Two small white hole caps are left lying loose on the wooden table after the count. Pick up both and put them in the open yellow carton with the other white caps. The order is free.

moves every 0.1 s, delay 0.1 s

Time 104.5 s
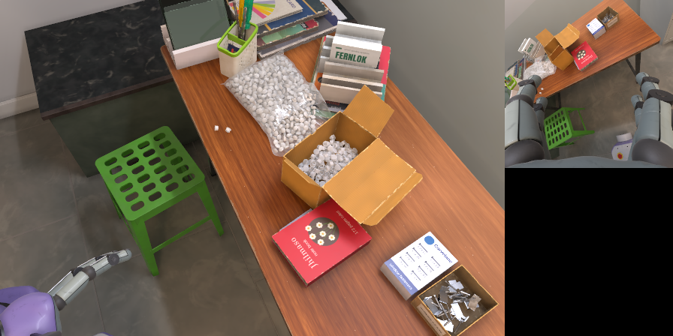C557 R456644290570560539515542410126t518426647i518574647m482574647r482426647e331608286

hold
R501501506t500506500i500494500m500494500r500506500
R502503517499499499500t500512500i500489500m500489500r500511500
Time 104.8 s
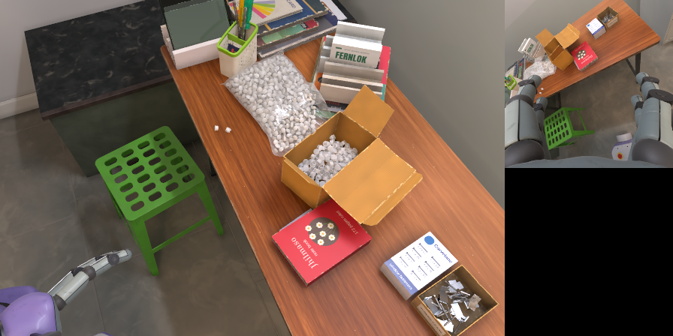C557 R456644290570560539515542410126t518426647i518573647m482573647r482427647e331608286

R502506528498498499500t500511500i500489500m500489500r500511500
R503509537497498498500t500509499i500489499m500489499r500510499
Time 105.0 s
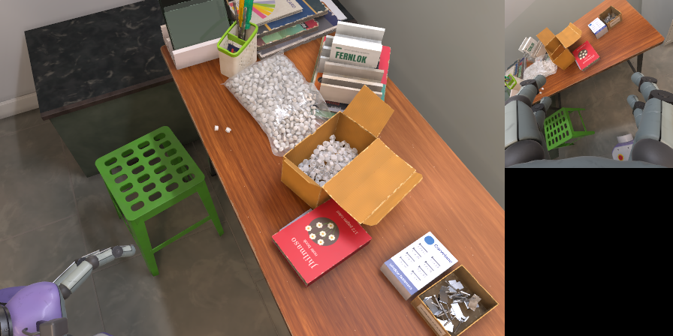C557 R456645295570559540516541410114t518435647i518565647m482565647r482435647e331608286

R504510544496498498500t500506500i500489500m500489500r500511500
R504511549496497498500t500505500i500489500m500489500r500511500
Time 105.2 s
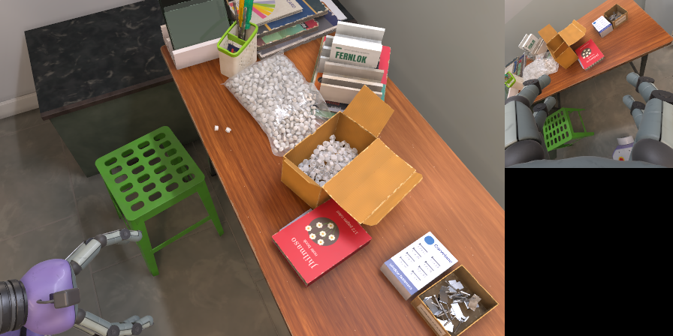C557 R457647304570560539518538409102t518440647i518559647m482559647r482441647e330609286

R505512551496497498500t500505500i500488500m500488500r500512500
R505513551497497497500t500507500i500489500m500489500r500511500
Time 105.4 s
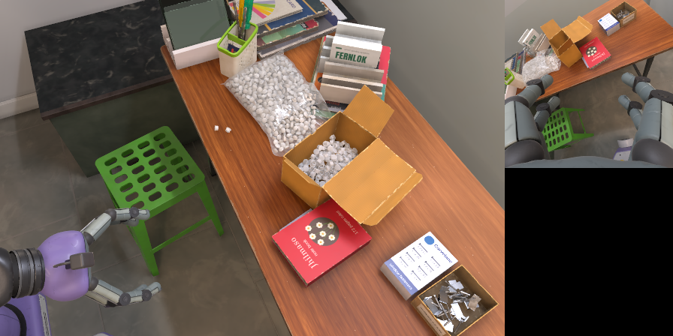C557 R458650315570560539521535409092t518444647i518552647m482552647r482448647e331608288

R504513551497497497500t500508500i500489500m500489500r500511500
R504513551496497498500t500509500i500489500m500489500r500512500
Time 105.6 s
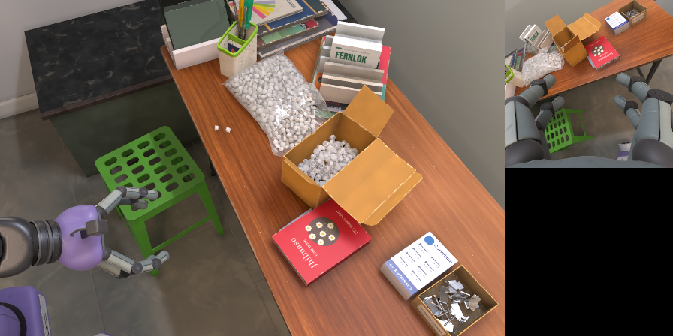C557 R460653327571559539523532408081t518448647i518545647m482545647r482455647e333608289

R505514551496496498500t500509500i500495500m500495500r500505500
R505514551497496497500t500509500i500495500m500495500r500505500
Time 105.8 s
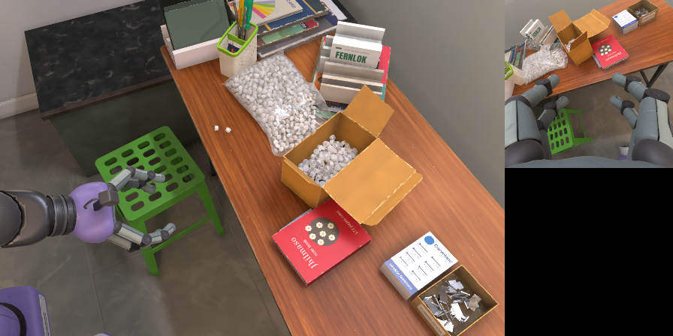C557 R461656338570560538526528408069t518454647i518539647m482539647r482462647e336607292

R505514550497497497500t500508500
R505515551496497498500t500504500
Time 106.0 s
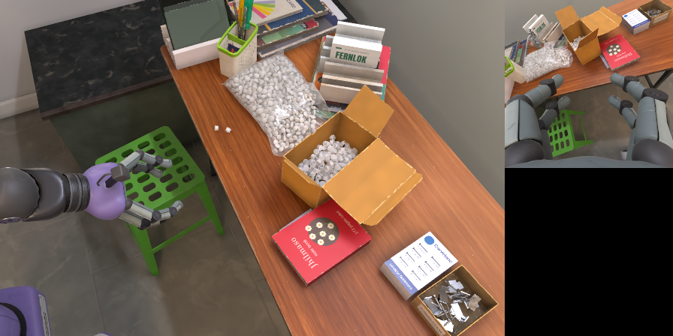C557 R462659350571559539529526408062t518459647i518537647m482537647r482463647e340606295

R504514547496497498500t500501500i500499500m500499500
R503513542497497498500t500504499i500493499m500493499r500507499
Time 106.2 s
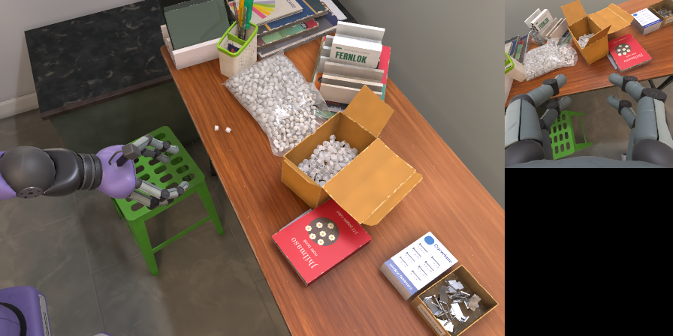C557 R463662361571560538531522408058t518462647i518536647m482536647r482464647e345605299

R503513538497498498500t500503500i500499500m500499500r500501500
R503512533498498498500t500504499i500496499m500496499r500504499
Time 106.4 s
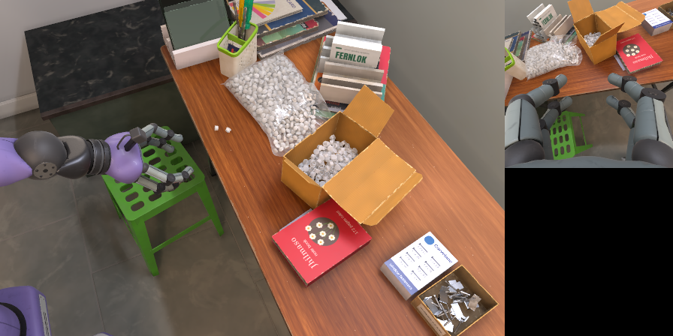C557 R464665370571560538533519408053t518464646i518533646m482533646r482467646e350605303

R502510528499498499500t500501500i500503500m500503500r500497500
R501508525499498499500
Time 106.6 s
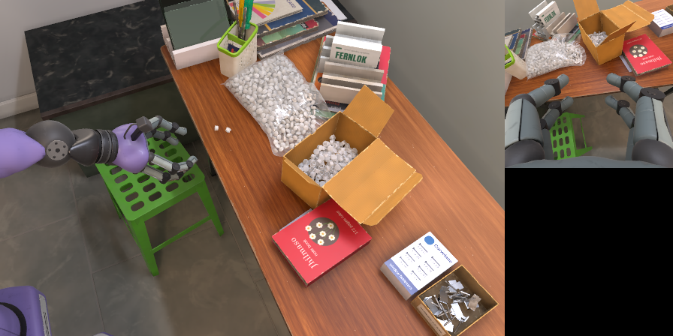C557 R465668376571559538535517408050t518466646i518532646m482532646r482468646e356605305

R502508524498498498500
R501507520e528503496
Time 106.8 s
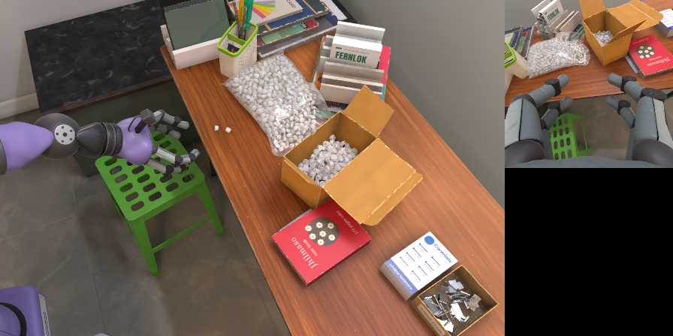C557 R465670382571559538536516408053t518466646i518534646m482534646r482466646e362605304

R502505516499499499500e521503498
R502504512e514503504
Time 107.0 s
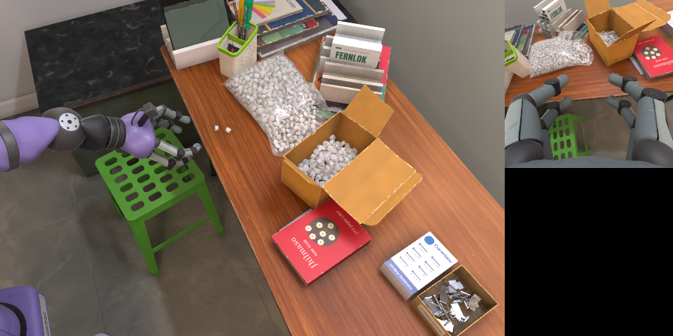C557 R465671386571559538537514408053t518466646i518535646m482535646r482465646e368606303

R501506514499499499500e508502509
R501506514e503502514
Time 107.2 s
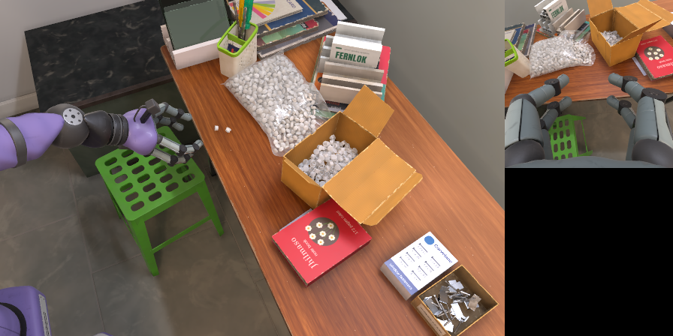C557 R466672389571559538538514408053t518466646i518535646m482535646r482465646e371607304

R501506514499499499500e500502516
R501505513e499502516
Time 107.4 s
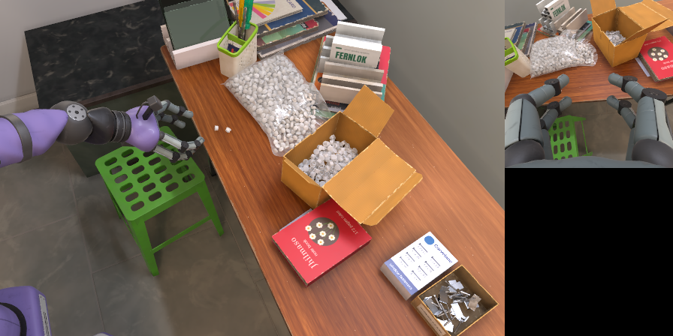C557 R466674392571559538538513409053t518466646i518535646m482535646r482465646e372607307

R501506514499499499500e499502518
R501507516498499499500e499503521
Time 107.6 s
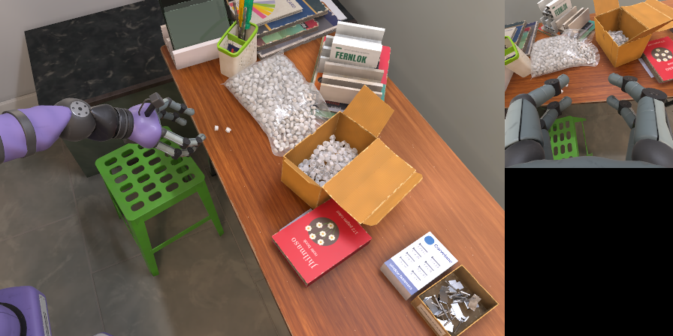C557 R466675395571559538539512409053t518466646i518535646m482535646r482465646e372608311

R502507517e498504522
R502508517499499499500e499504521
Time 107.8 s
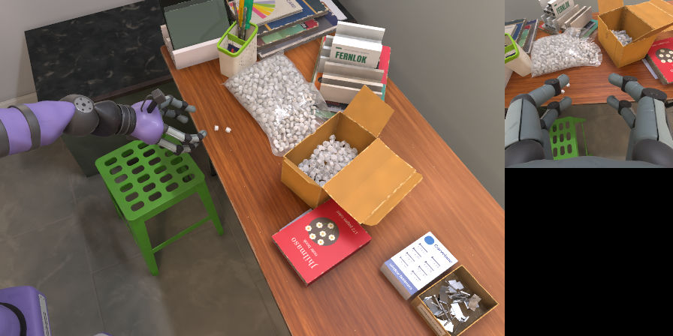C557 R467677399572559538540510409053t518466646i518535646m482535646r482465646e372608315

R501508517499499499500e499505520
R502510519498499499500e500507523
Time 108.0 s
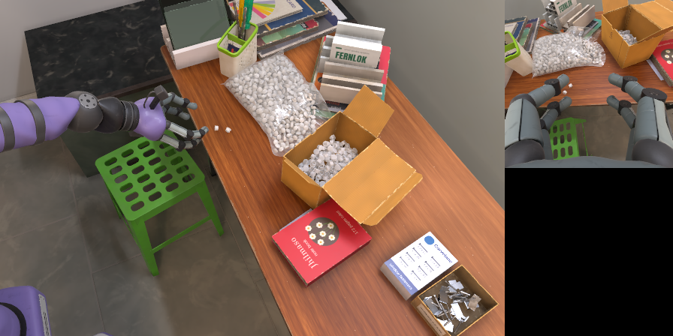C557 R467679403572559538540509409053t518466646i518535646m482535646r482465646e372609320

R503517530497498498500e500512536
R504525539497497498500e499518547
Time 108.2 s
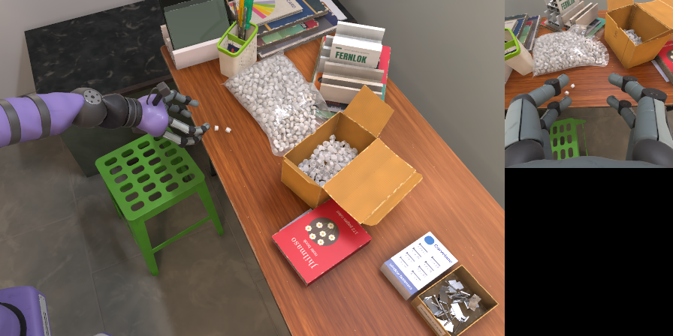C557 R468682408572559538541507409053t518466646i518535646m482535646r482465646e372611325

R503530538497497498500e496521548
R503530530497497497500e494522544
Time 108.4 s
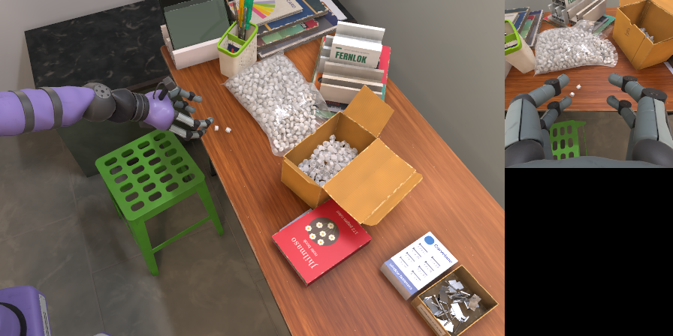C557 R468686415571559538543505410053t518466646i518535646m482535646r482465646e372615336

R501527519498498498500e491519535
R500521509498499499500e490515526
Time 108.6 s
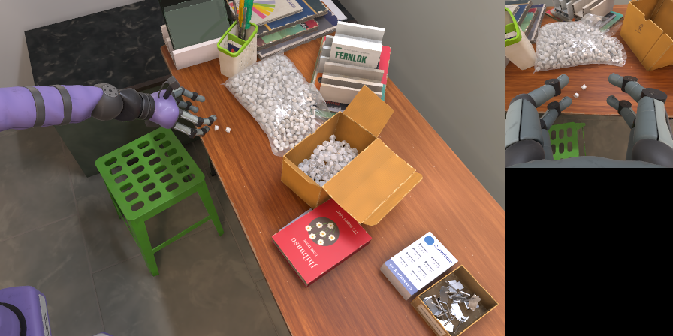C557 R469695423572558538546501411053t518466646i518535646m482535646r482465646e371620345

R500510503499499499500e493508514
R501503501
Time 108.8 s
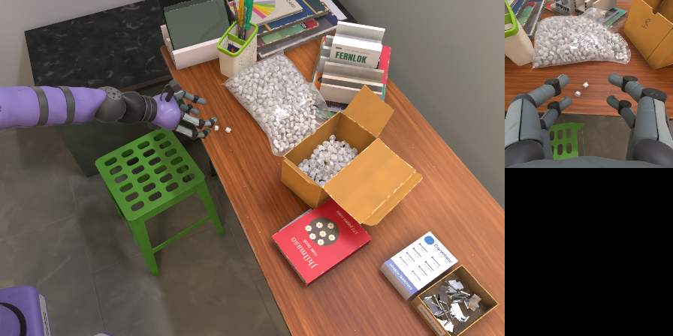C557 R469699424572558537546500411053t518466646i518535646m482535646r482465646e369623351

hold
hold
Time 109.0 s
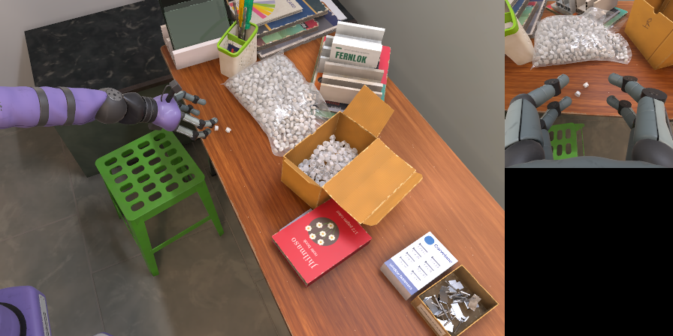C557 R469699424572558538547500411053t518466646i518535646m482535646r482465646e368624353

R502502501500504500500t500503500i500497500m500497500r500503500
R505504503500509500500t500508500i500491500m500491500r500509500
